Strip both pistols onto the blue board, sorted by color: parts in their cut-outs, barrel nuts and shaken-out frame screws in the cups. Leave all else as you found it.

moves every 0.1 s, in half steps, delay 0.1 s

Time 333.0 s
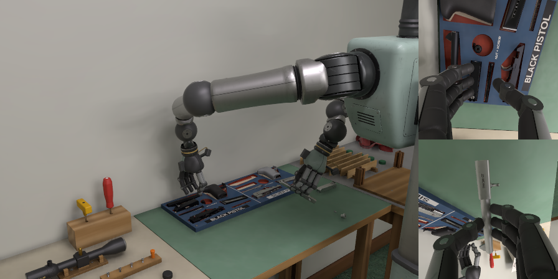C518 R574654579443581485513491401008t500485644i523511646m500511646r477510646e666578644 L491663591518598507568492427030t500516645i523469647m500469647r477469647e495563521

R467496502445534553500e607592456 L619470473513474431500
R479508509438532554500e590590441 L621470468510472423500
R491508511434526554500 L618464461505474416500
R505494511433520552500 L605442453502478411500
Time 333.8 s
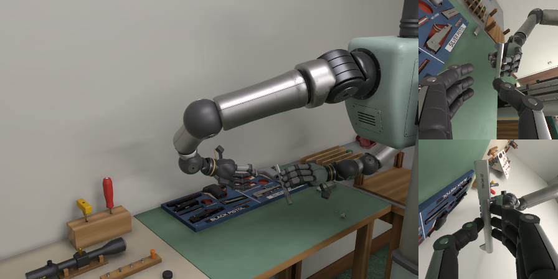C518 R566648581403505477510421440008t500485644i523510646m500510646r477510646e698609624 L538642577589531534545426450030t500516645i523469647m500469647r477469647e498569493

L571498515e504520499
R502498500 L552504517500500498500e503514504
L531502510e501510506
Rm500483492 L516500502e499504504
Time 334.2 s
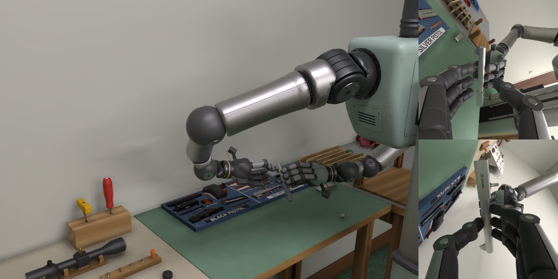C518 R566646582403500477513418444008t500485644i523510646m500510646r477510646e699610623 L551639578592519535535420451030t500516645i523469647m500469647r477469647e499573491

hold
hold
hold
L505506493
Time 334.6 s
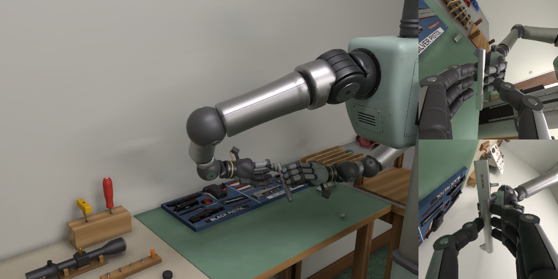C518 R566646582403500477513418444008t500485644i523510646m500510646r477510646e699610623 L553640579592519535535420451030t500516645i523469647m500469647r477469647e499573491

L510514485
L516528472
L521538460502500500500
L526540459
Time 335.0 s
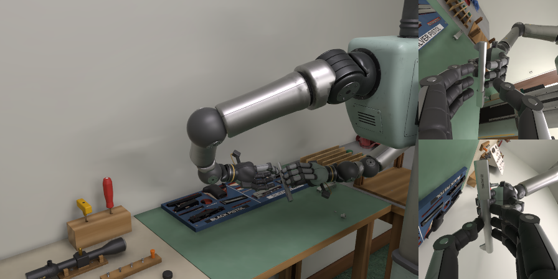C518 R566646582403500477513418444008t500485644i523510646m500510646r477510646e699610623 L554643576592519535535420451030t500516645i523469647m500469647r477469647e500574490

L528536467500498500500
L534526486
L536512503
L527504508
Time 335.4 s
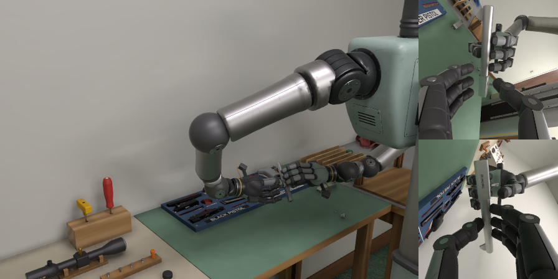C518 R566646581403500477513418444008t500485644i523510646m500510646r477510646e699610623 L560651569592518536535420451030t500516645i523469647m500469647r477469647e501576488

L518502504
L510500501
hold
hold
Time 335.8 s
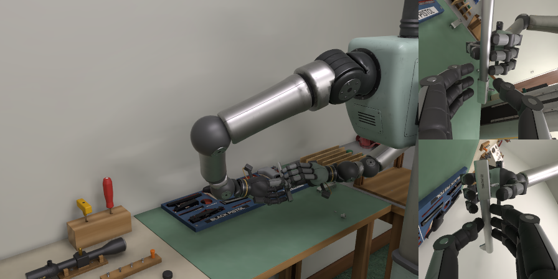C518 R566646582403500477513418444008t500485644i523510646m500510646r477510646e699610623 L564652570592519536535420451030t500516645i523469647m500469647r477469647e502578489

Lt500483495i500508500m500508500r500508500
hold
Lt500485495
Lt500490496
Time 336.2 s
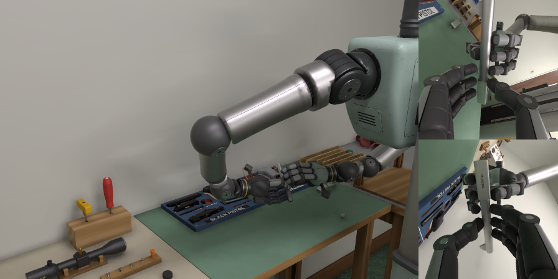C518 R566646582403500477513418444008t500485644i523510646m500510646r477510646e699610623 L564652570592519536535420451014t500506642i523475647m500474647r477474647e502578489

Lt500487493m500506498r500506499
Rt500523489m500482491 Lm500509497r500510498
Lm500512497r500513498
Lm500515496r500514497
Li500501499m500516495r500515496
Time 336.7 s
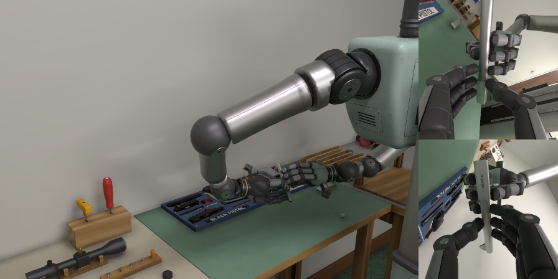C518 R566646582403500477513418444008t500485644i523510646m500510646r477510646e699610623 L564652570592519536535420451012t500504642i523477647m500474647r477474647e502578489

Lr500515495
hold
hold
R502498498t500513495i500493497m500491496r500494498
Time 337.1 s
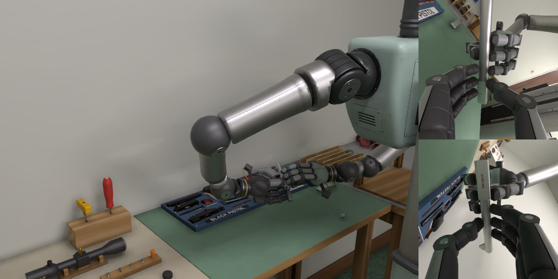C518 R566646582403500477513418444008t500484644i523510646m500510646r477510646e699610623 L564652570592519536535420451012t500505642i523477646m500476647r477476647e502578489

R500498498t500501500i500499500m500500501r500501500
R502498498t500499500i500501500m500501500
R504498499m500501500r500501500
R506498499t500500499i500501500m500501499r500502500
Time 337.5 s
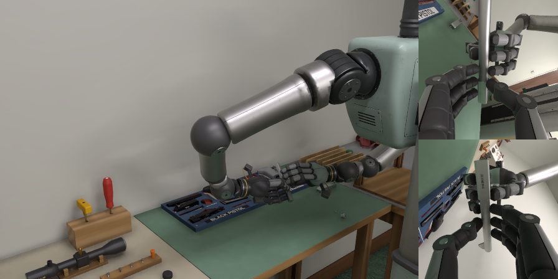C518 R566646582403500477513418444011t500482645i523511646m500511647r477510646e699610623 L564652570592519536535420451012t500505642i523477646m500476647r477477647e502578489

R508498499i500502500m500502500
R512498502t500497499i500505500m500506500r500506500
R518498502t500492499i500511500m500511500r500511500
R531498506t500487499i500513500m500514500r500514500
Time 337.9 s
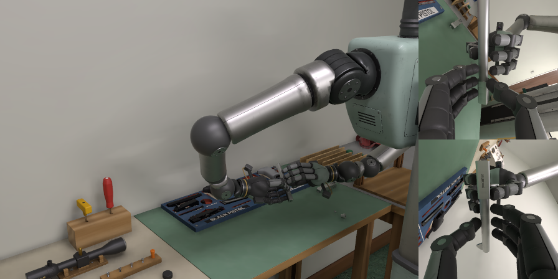C518 R567646582403500477513418444014t500480645i523512646m500512646r477512646e700609623 L564652570592519536535420451012t500505642i523477646m500476647r477477646e502578489

R541500507t500486499i500512500m500512500r500512500e527484508 Li500500501m500497502r500495502
R535500507t500491500r500508501 Lm500492503r500490503
R522498505t500498500
Rt500503501
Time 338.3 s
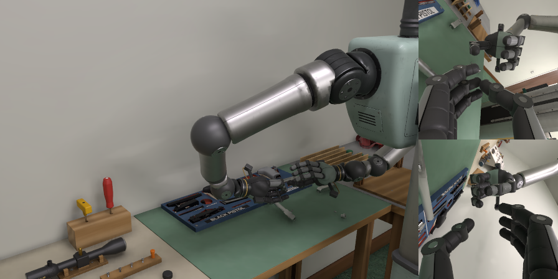C518 R574646583403500477513418444041t500467644i523526646m500526646r477526646e705607624 L564652570592519536535420451000t500495637i523477647m500480646r477482646e502578489

Ri500501500 Lm500499500
hold
hold
Rt500516500i500502500m500502500r500502500
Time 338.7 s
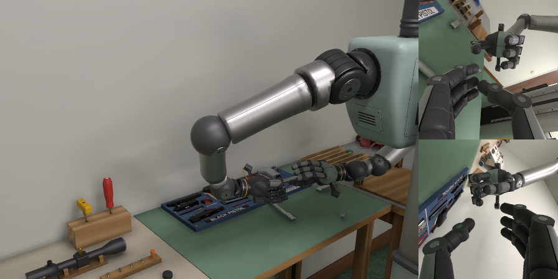C518 R575646584403500477513418444040t500469645i523528646m500527646r477528647e706606624 L564652570592519536535420451000t500493635i523477647m500477647r477478646e502578489

hold
hold
hold
hold
